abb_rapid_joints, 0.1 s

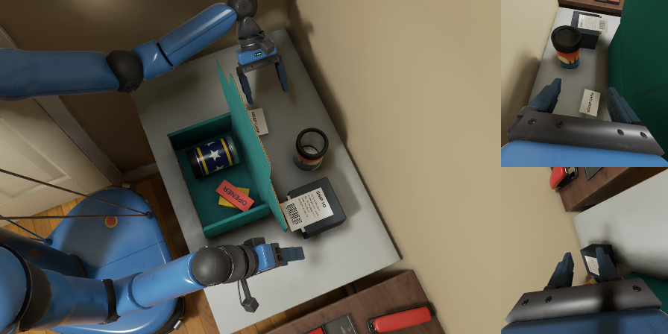R joints 10 1 131 0 -83 -90, 548 -303 175, 75 -14 -64, -63 12 -77, 44. L joints 4 44 61 49 -105 95, 670 98 154, -2 -73 -68, -100 6 -4, 84. Torso joints 627. Base. Camera 400 -407 1301, 13 28 -95, 92 -40 0
T_ROB_R: MoveAbsJ [10.4,1.5,131.4,-0.3,-82.7,-89.8], vmax, fine, tool0;
T_ROB_R: g_MoveTo 43.8;
T_ROB_L: MoveAbsJ [4.4,44.3,61.3,48.8,-104.7,94.8], vmax, fine, tool0;
T_ROB_L: g_MoveTo 84.3;
Set_torso [626.6];
Set_base [0.0,0.0,0.0];

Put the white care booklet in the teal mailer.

T_ROB_L: MoveAbsJ [5.4,43.0,55.5,48.2,-105.1,86.8], vmax, fine, tool0;
